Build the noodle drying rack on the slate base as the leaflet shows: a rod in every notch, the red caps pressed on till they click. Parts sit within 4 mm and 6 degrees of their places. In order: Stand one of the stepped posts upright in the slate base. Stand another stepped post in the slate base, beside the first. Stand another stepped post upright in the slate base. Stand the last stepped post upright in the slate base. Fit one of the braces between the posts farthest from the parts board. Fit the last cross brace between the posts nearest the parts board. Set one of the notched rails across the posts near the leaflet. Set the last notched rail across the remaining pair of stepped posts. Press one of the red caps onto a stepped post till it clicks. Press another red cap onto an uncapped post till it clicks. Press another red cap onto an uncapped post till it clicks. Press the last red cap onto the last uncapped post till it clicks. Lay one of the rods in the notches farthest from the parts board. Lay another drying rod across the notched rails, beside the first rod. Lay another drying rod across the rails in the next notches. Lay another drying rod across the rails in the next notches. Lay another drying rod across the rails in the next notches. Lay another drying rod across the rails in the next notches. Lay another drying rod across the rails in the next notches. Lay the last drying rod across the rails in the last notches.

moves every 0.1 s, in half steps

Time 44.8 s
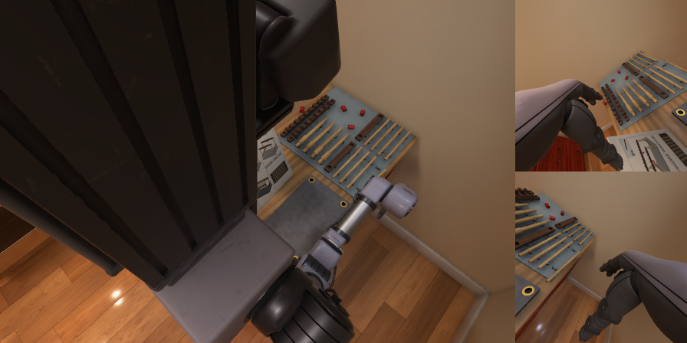C559 R609748365500600500570500572096t515488623i526605624m505606625r484606622l460602603e531713298 L515716442500600500430500428096t515512623i526395624m505394625r484394622l460398603e460713371

hold
R501506492498500500500
R503516477496502500500
R507528455492502499500
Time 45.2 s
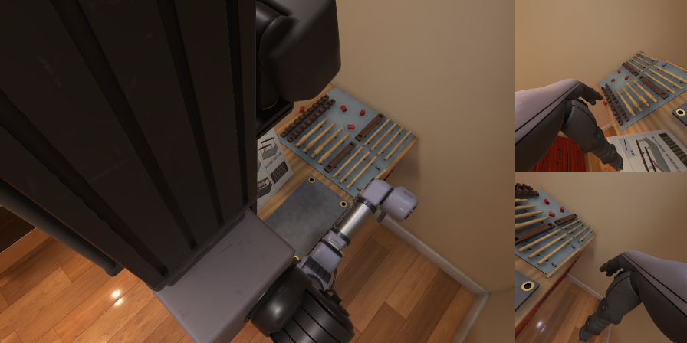C559 R610751361500600498570502571096t515488623i526605624m505606625r484606622l460602603e531714296 L515716442500600500430500428096t515512623i526395624m505394625r484394622l460398603e460713371

R511542434490502499500
R511550418486504500500
R510550412484504500500
R510548410484502498500
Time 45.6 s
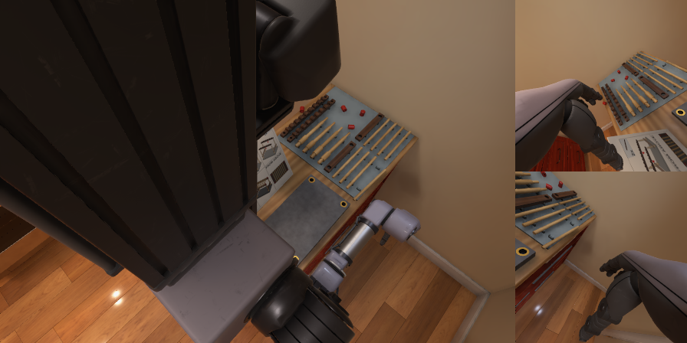C559 R612761343500599487572509569096t515488623i526605624m505606625r484606622l460602603e531718285 L515716442500600500430500428096t515512623i526395624m505394625r484394622l460398603e460713371

R508544409484502498500
R506540409484502500500
R505540405484502500500
R505538403482502498500
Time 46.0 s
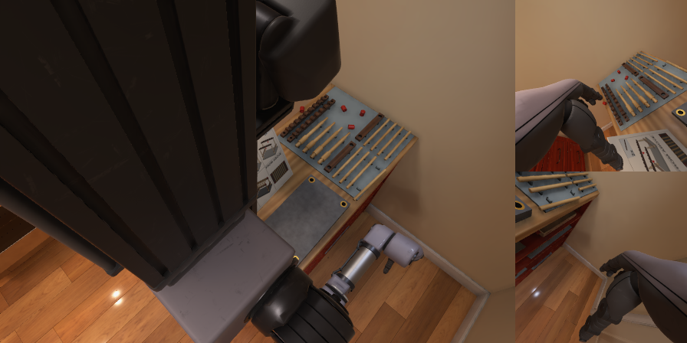C559 R613770321501597475573517566096t515488623i526605624m505606625r484606622l460602603e531721271 L515716442500600500430500428096t515512623i526395624m505394625r484394622l460398603e460713371

R503532403482500498500
R501528405482498498500
R501526399482498498500
R499522401482500498500
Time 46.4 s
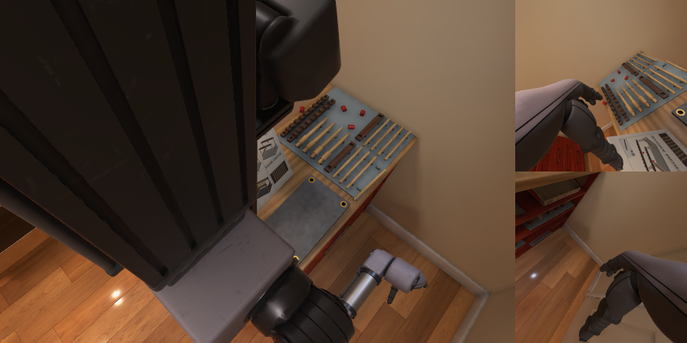C559 R614776299502592462573524564096t515488623i526605624m505606625r484606622l460602603e531721256 L515716442500600500430500428096t515512623i526395624m505394625r484394622l460398603e460713371

R499518401482498500500
R498514398480496500500
R499510400480496498500
R497506400480496498500
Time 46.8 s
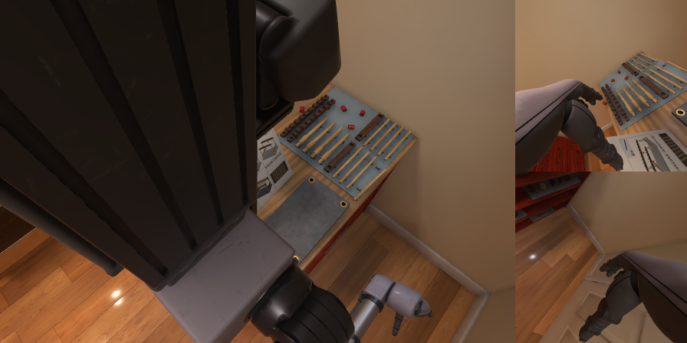C559 R613779276504586449571533562096t515488623i526605624m505606625r484606622l460602603e531719240 L515716442500600500430500428096t515512623i526395624m505394625r484394622l460398603e460713371

R495502404480496500500
R497500424484496500500
R498500446488496499500
R497498470492498501500
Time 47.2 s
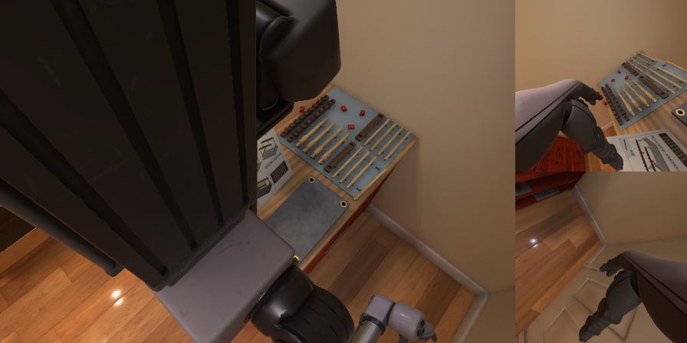C559 R612779261506580440569540560096t515488623i526605624m505606625r484606622l460602603e531714227 L515716442500600500430500428096t515512623i526395624m505394625r484394622l460398603e460713371

R499498490
hold
hold
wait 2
Lr501511501l500502501
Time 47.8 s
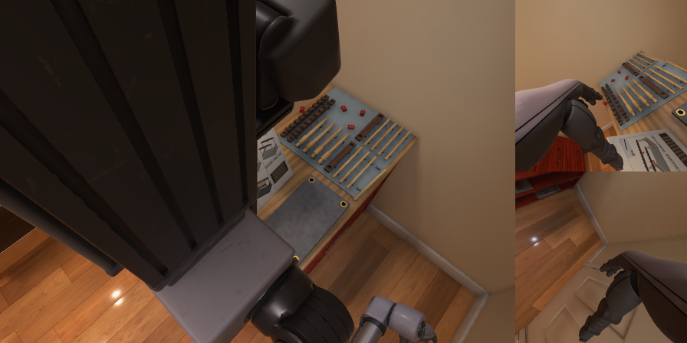C559 R612778260506579439569541559096t515488623i526605624m505606625r484606622l460602603e531714226 L515716442500600500430500428096t515512623i526395624m505394625r484394622l460398603e460713371

Lr504542494l505524507
Lr505564467l511553495
Lr504553447l512561468
Lr501525456l508541453
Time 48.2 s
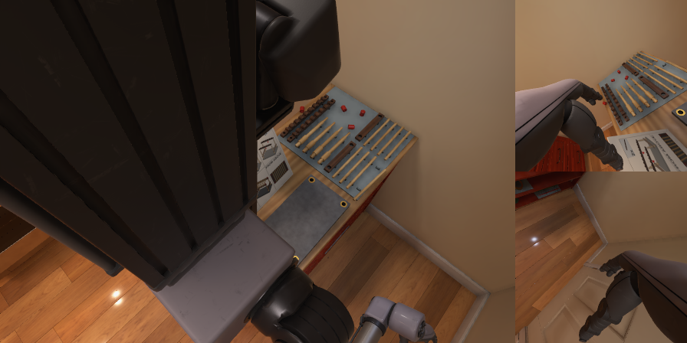C559 R612778260506579439569541559096t515488623i526605624m505606625r484606622l460602603e531714226 L515716442500600500430500428096t515512623i526395624m505394625r489460582l473459588e460713371

Lr500504477l502513464
Lr500501493l499499484
Lr500500495l500499494
Ll500500496 B500501497
